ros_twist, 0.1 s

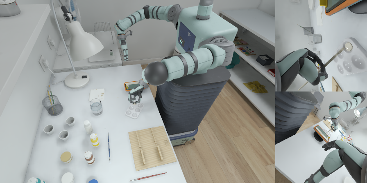R 416 -247 126, 0 0 -100, -1 100 0, 81, tips 13 -16 101, 18 94 102, 3 95 103. L 430 178 75, 12 69 -71, -98 18 0, 0, tips 15 -30 90, 17 -44 91, 5 -38 54. Base. Camera 546 694 756, -17 -66 -73, -98 21 4

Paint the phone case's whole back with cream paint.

right_twist: {linear: {x: 0.000, y: 0.000, z: 0.000}, angular: {x: 0.00, y: 0.00, z: 0.00}}
right_gripper: {position: 0.081}
right_thumb: {thumb_x: 0.000, thumb_y: 0.000, thumb_z: 0.000}
right_index: {index_x: 0.000, index_y: 0.000, index_z: 0.000}
right_middle: {middle_x: 0.000, middle_y: 0.000, middle_z: 0.000}
left_twist: {linear: {x: -0.092, y: -0.068, z: 0.220}, angular: {x: 0.00, y: 0.00, z: 0.00}}
left_gripper: {position: 0.000}
left_thumb: {thumb_x: 0.000, thumb_y: 0.000, thumb_z: 0.000}
left_index: {index_x: 0.000, index_y: 0.000, index_z: 0.000}
left_middle: {middle_x: 0.000, middle_y: 0.000, middle_z: 0.000}
cmd_vel: {linear: {x: 0.000, y: 0.000}, angular: {z: 0.00}}
